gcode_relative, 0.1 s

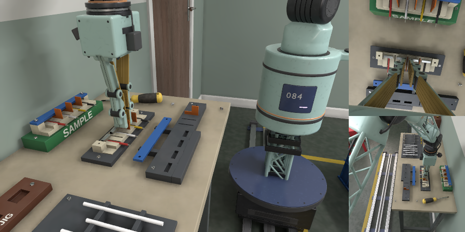R 685 -489 53, 0 0 -100, -100 2 0, 10. Base. Camera 1170 -202 336, -85 -27 -46, -29 96 -2

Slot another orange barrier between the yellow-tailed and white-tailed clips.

G91 G1 X0.0 Y0.0 Z0.0 A0.0 B0.0 C0.0 S14.0
